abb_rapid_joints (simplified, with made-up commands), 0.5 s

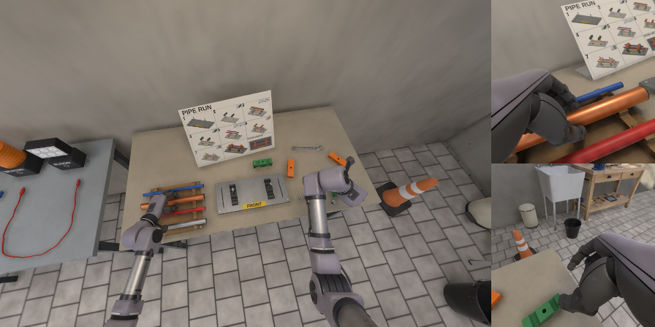R joints 12 1 89 -41 -100 133, 469 -414 152, 44 -25 -86, -63 -77 -10, 26, tips 15 18 124, 23 75 126, 5 44 74, -11 41 66, -27 38 59. L joints -15 17 97 39 -24 1, 453 315 30, 35 -35 -87, -94 -16 -31, 25, tips 15 -26 125, 22 -67 126, 5 -65 126, -11 -40 66, -27 -37 60. Torso joints 608. Base. Head 0 63. Camera 223 0 853, 45 0 -89, 0 -100 0
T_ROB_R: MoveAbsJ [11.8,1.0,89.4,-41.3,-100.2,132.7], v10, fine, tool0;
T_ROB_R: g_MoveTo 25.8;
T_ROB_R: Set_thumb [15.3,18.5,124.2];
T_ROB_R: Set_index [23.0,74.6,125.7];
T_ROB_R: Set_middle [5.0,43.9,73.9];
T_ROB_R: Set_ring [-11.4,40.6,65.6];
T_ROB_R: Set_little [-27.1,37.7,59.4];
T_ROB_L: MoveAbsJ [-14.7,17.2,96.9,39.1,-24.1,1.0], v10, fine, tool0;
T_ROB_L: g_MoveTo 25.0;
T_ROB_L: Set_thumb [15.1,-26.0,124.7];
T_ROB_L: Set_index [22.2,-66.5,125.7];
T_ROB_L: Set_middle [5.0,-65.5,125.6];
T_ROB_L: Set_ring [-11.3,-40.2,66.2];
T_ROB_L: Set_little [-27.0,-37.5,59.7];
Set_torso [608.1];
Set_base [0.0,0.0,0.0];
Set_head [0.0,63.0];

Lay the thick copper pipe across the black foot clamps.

T_ROB_R: g_MoveTo 25.6;
T_ROB_R: Set_thumb [14.9,18.0,124.2];
T_ROB_R: Set_index [23.3,75.4,125.7];
T_ROB_R: Set_middle [5.0,43.9,73.3];
T_ROB_R: Set_ring [-11.6,40.6,65.0];
T_ROB_R: Set_little [-27.4,37.9,59.2];
T_ROB_L: MoveAbsJ [-15.7,17.7,100.1,35.5,-25.6,5.5], v30, fine, tool0;
T_ROB_L: g_MoveTo 6.6;
T_ROB_L: Set_thumb [18.0,-54.6,114.4];
T_ROB_L: Set_index [21.2,-51.4,120.4];
T_ROB_L: Set_middle [5.0,-54.0,119.9];
T_ROB_L: Set_ring [-11.4,-40.2,60.8];
T_ROB_L: Set_little [-27.0,-37.5,56.2];
Set_base [-0.1,0.0,0.0];
